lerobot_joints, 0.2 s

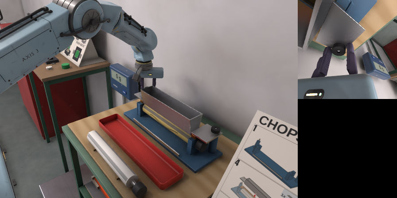R joints -10 63 13 59 -32 70 -46, 710 185 115, 0 0 -100, -76 65 0, 35. Torso joints 579. Base. Camera 213 -495 533, 53 69 -49, 79 -61 1
{"j1.pos": -10.2, "j2.pos": 63.3, "j3.pos": 12.9, "j4.pos": 58.5, "j5.pos": -32.5, "j6.pos": 69.9, "j7.pos": -45.9, "grip.pos": 49, "t1.pos": 578.9, "forward.pos": 0.0, "left.pos": 0.0, "turn_left.pos": 0.0}

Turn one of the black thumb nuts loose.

{"j1.pos": -13.2, "j2.pos": 64.3, "j3.pos": 6.9, "j4.pos": 55.3, "j5.pos": -26.8, "j6.pos": 71.4, "j7.pos": -21.6, "grip.pos": 49, "t1.pos": 578.9, "forward.pos": 0.0, "left.pos": 0.0, "turn_left.pos": 0.0}
